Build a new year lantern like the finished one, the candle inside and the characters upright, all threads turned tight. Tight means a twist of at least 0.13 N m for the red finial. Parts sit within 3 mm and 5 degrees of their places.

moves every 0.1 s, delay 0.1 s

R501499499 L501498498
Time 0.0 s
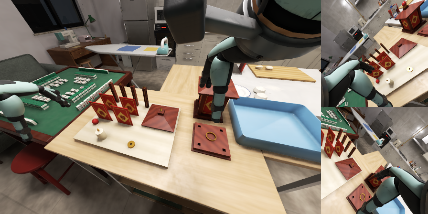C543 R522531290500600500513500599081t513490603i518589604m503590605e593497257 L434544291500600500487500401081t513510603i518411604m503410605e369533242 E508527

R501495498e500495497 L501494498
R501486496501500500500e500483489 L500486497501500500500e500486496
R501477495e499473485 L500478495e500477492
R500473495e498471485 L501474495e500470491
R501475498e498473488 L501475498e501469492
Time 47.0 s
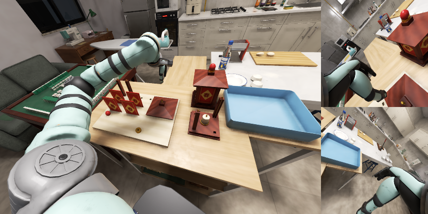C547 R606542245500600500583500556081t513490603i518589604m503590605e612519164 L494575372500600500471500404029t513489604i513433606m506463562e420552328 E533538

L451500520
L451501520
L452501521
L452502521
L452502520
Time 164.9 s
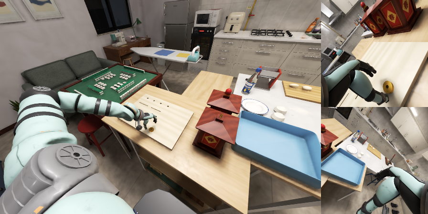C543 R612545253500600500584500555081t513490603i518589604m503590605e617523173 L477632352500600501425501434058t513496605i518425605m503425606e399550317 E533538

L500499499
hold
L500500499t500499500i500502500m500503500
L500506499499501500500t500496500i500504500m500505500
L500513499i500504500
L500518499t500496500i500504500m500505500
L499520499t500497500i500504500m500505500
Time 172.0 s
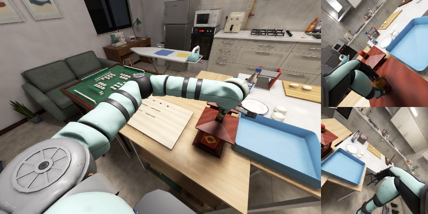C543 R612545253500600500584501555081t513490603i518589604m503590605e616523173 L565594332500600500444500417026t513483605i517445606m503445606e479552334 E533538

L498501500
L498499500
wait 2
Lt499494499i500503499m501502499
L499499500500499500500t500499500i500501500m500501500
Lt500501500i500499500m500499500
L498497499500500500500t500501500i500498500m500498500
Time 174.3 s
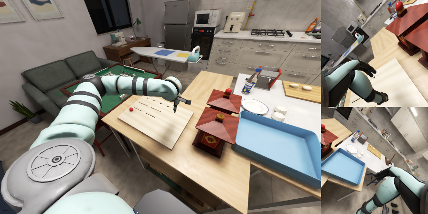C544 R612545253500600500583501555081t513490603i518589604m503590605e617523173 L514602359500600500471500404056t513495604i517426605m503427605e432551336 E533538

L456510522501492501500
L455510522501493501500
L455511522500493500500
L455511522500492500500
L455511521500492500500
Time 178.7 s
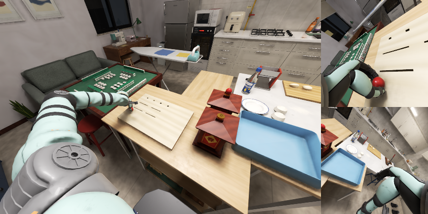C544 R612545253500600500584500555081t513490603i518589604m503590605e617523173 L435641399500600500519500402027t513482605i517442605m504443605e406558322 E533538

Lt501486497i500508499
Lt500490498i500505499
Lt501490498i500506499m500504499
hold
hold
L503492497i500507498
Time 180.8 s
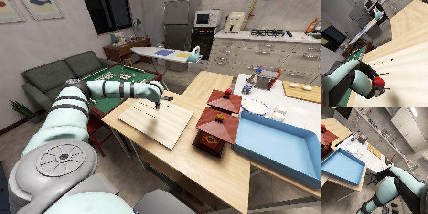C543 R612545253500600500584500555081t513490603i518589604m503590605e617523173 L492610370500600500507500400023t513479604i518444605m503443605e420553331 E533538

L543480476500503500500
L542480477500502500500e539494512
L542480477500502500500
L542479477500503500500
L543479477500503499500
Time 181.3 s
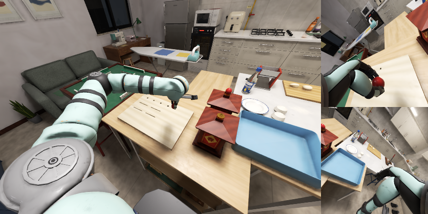C544 R612545253500600500584500555081t513490603i518589604m503590605e617523173 L516599357499600500502500400023t513479604i518444605m503443605e440550337 E533538

L542480477500502499500
L542481477500502500500
L543481477500503500500
L543481477500503499500
L542482477500503499500
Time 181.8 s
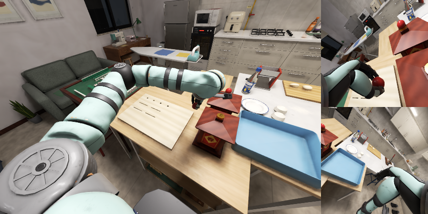C544 R612545253500600500584500555081t513490603i518589604m503590605e617523173 L541589344500600500497500400023t513479604i518444605m503443605e464543337 E533538

L541484477500503500500e541495487
L539486478
L533492482500502499500
L524499486
L512504492500501499500
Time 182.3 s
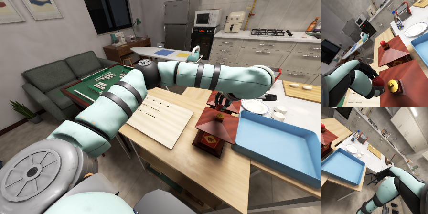C543 R612545253500600500584501555081t513490603i518589604m503590605e616523173 L562583333499600500493500400023t513479604i518444605m503443605e486539330 E533538

L502506498
hold
L497500500
L498499499
hold
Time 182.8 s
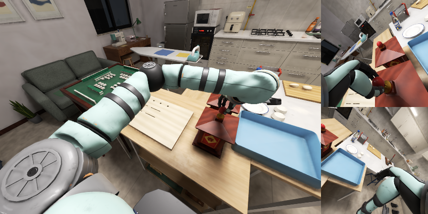C544 R612545253500600500583501555081t513490603i518589604m503590605e617523173 L564585332500600500493500400023t513479604i518444605m503443605e490541328 E533538

hold
hold
hold
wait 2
L497499500
hold
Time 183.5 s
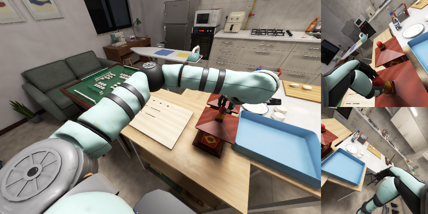C544 R612545253500600500584501555081t513490603i518589604m503590605e616523173 L564585332500600500493500400023t513479604i518444605m503443605e490541328 E533538

hold
L498498500
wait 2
L499499499
L500501499
L501503499
L501504500
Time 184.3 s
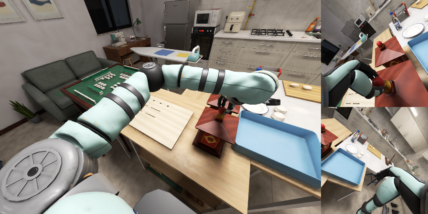C544 R612545253500600500584501555081t513490603i518589604m503590605e616523173 L564586332500600500493500400023t513479604i518444605m503443605e490541328 E533538

L500503500
L498503499
L498503499
L498503500
L498503500
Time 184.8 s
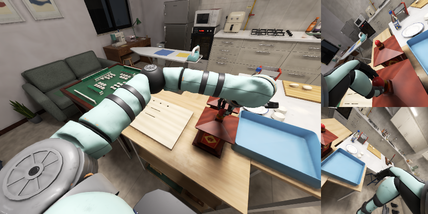C544 R612545253500600500584501555081t513490603i518589604m503590605e616523173 L565589332500600500493500400023t513479604i518444605m503443605e490543328 E533538

hold
hold
L499499500500509500500
L499499500500520500500
L498499499500533500500
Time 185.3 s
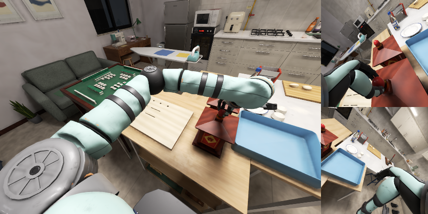C543 R612545253500600500584501555081t513490603i518589604m503590605e616523173 L565590332500600500487500401023t513479604i518444605m503443605e489545329 E533538

L498500499500544500500
L498500500499549500500
L498499500499550500500
L498499500500550499500
L499500500500551499500
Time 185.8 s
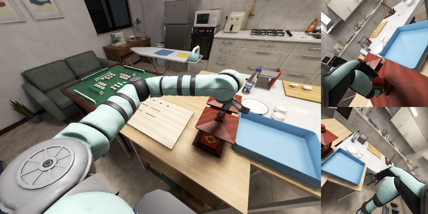C544 R612545253500600500583500555081t513490603i518589604m503590605e617523173 L565590332499600500420499440023t514479604i518444605m503443605e475557335 E533538

L499500499500551499500e495519498
L498499500499549499500
L499499500499541500500
L499499499500532499500
L499499499500518499500t499487497
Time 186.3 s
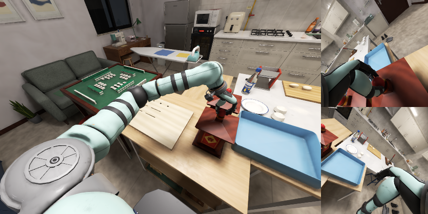C543 R612545253500600500584500555081t513490603i518589604m503590605e617523173 L565590332500600500403500526023t514479604i518444605m503444605e473564334 E533538

L499499499500506500500
hold
hold
L499499500500499500500t499490498i500506498m501503499
L499499500500498500500t500497500i500502500m500501500
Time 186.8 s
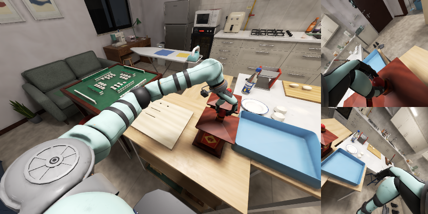C543 R612545253500600500584500555081t513490603i518589604m503590605e617523173 L565590332500600500409500541023t513479604i518444605m503443605e475565334 E533538

L499499500500491501500t500501500i500499500m500499500
L499500500501481503500t500501500i500498500
L500500500501466505500t501501500i500498500m500498500
L500499500500454506500t501502500i500497500m500497500e499484503
L500498500499449506500t501505500i500494500m500494500
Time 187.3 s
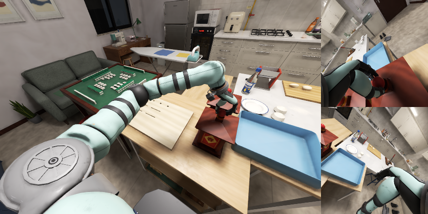C544 R612545253500600500584501555081t513490603i518589604m503590605e617523173 L565590332495600500401495511027t513482605i518442605m504442605e473562335 E533538

L500498501498448506500t500505499
L500498501497448506500t500503500m500496500
L499499501496448505500
L499499502495448503500
L498498502494447502500
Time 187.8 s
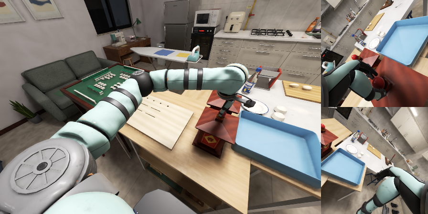C544 R612545253500600500584500555081t513490603i518589604m503590605e616523173 L565590332489598487437483425038t513486604i518436605m504436605e481548333 E533538

L496498501493448502500
L496499501493448501500
L496499501494448499500
L495498500495450498500
L495498499496458497500
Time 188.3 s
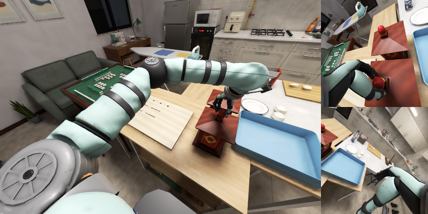C544 R612545253500600500584500555081t513490603i518589604m503590605e616523173 L564590333509595471529470409038t513486605i518436605m504436605e492536326 E533538

L497499498497468497500e511475486
L498499499498482499500e508476486
hold
hold
L498499500
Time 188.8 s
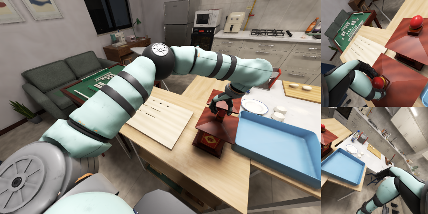C543 R612545253500600500584501555081t513490603i518589604m503590605e616523173 L564591333525594475567465435038t513486605i518436605m504436605e496526321 E533538

Lt500496500i500502500m500502500
L498498500t500494500i500505500m500504500
L498497500500501499500t500494500m500504500
L498497500t499495500i500504500m500504500
L498498501500502500500t499501500i500504500m500504500
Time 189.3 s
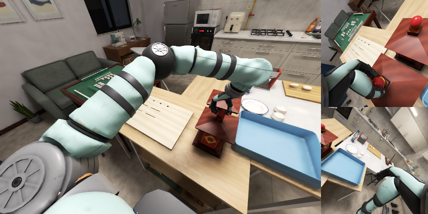C543 R612545253500600500584501555081t513490603i518589604m503590605e616523173 L564590333525593475567464435031t513482605i518440605m504439605e496526321 E533538

L498498501500505500500i500504500m500504500
L499498500500509500500i500504500m500504500
L500498500500519500500i500505500m500504500
L500499501500531500500m500504500
L501499500500543500500i500505500m500505500
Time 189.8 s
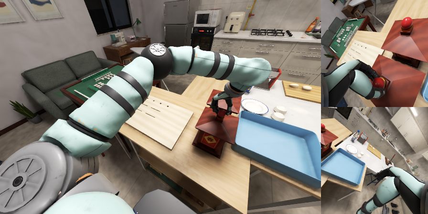C543 R612545253500600500584501555081t513490603i518589604m503590605e616523173 L564590333520593471555465424026t512483605i518445605m504444605e494527322 E533538

L502499499500551499500t500495499i500501499m500499500
L502499499500554499500t500490498i500503498m500500499
L502499499500555500500t501485497i500505498m500500499
L502499498500556500500i499507498m500502499
L501499497499556500500t500489498m500503499
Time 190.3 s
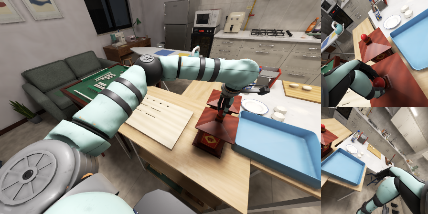C543 R612545253500600500583501555081t513490603i518589604m503590605e617523173 L565590333488593467470464412024t513482604i518446605m503445605e488536329 E533538

L500499496499556500500
L500499496500556500500m500504499
L499499496500556500500t499491498m500503499
L498500496500556500500t499489498
L497499496500556500500t499490498
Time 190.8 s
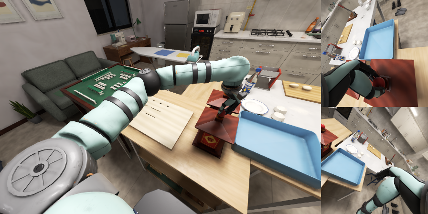C543 R612545253500600500584501555081t513490603i518589604m503590605e617523173 L565590332464593494408464484023t513481604i517445605m503445605e486548331 E533538

L496499496500556500500t499489498
L496500497499556500500t499491498i500506498
L496499497500556500500t499490498i500507498m501503499
L495499498500556500500t499489498
L494499499500556501500
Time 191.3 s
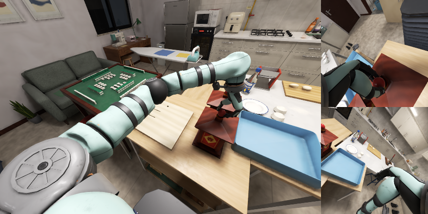C543 R612545253500600500584500555081t513490603i518589604m503590605e617523173 L565590332479594528442465574023t513481604i517446605m503445605e492554327 E533538

L494499500501556501500
L495499501501555500500
L495500501500555500500
L495500502501556500500e508492495
L496499503501556500500e504484498
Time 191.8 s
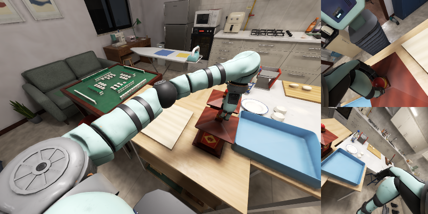C543 R612545253500600500584500555081t513490603i518589604m503590605e616523173 L564590332515594532537465586024t512481605i518446605m504445605e500554322 E533538

L497499504501556501500e502483498
L497499504501555500500e499486501
L498499503500555500500t500490498e496490503
L498499504500556500500t500489498m500504499e494498505
L499499503500554500500
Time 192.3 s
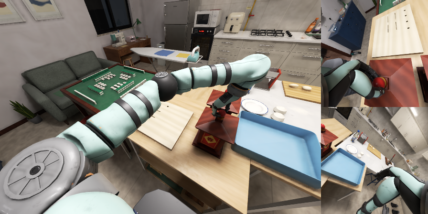C543 R612545253500600500584501555081t513490603i518589604m503590605e617523173 L564590333536593503593464508024t512481605i518446605m504445605e499546323 E533538

L500499503500544500500
L500499502500532500500
L499499500501518500500
Lt500490498i500506499
L499499499500500499500t500489498
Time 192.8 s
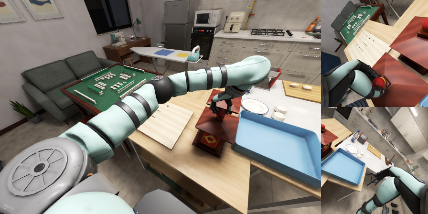C544 R612545253500600500583501555081t513490603i518589604m503590605e616523173 L564590333528594479575465444023t512481605i518446605m503445605e496551325 E533538

Lt500492498i500505499m500502499
hold
Lt500494499i500504499
Lt500498500i500501500m500501500
L498499500500498500500t500500501i500499500m500499500
L498499499500491500500t500501500i500498500m500498500
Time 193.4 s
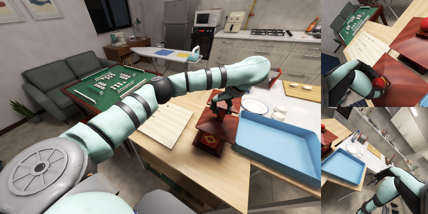C544 R612545253500600500584501555081t513490603i518589604m503590605e617523173 L564590333529593479575464444024t512482605i518446605m503445605e496551325 E533538

L498499498500481500500t500501500i500498500m500497500
L498498497500465500500t500502499i500497500m500497500
L498498496500451500500t501505499i500492500m500493500
L498498495500445500500t501504500i500492500m500493500
L498498495500444499500t501501500
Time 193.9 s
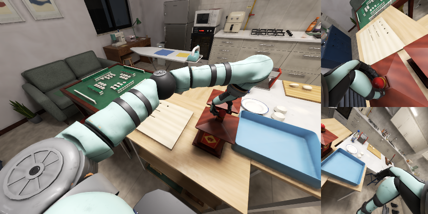C544 R612545253500600500584501555081t513490603i518589604m503590605e616523173 L564590333535594496593465489031t512485604i518442605m503441605e498545323 E533538

L499498496500444499500
L499498497500444500500
L500498497500444500500
L501498497500445500500e496503503
L501499498500445500500e493509506
